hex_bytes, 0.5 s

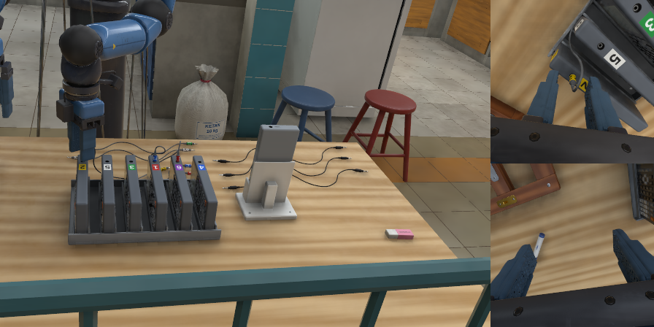R -416 441 878, 0 100 0, 100 0 10, 94. L -260 564 987, 0 100 0, 69 0 -72, 34. Camera 685, 7 48 87, 99 -14 0

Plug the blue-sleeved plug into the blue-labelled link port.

800800800800800800000A839815C2800800800A23
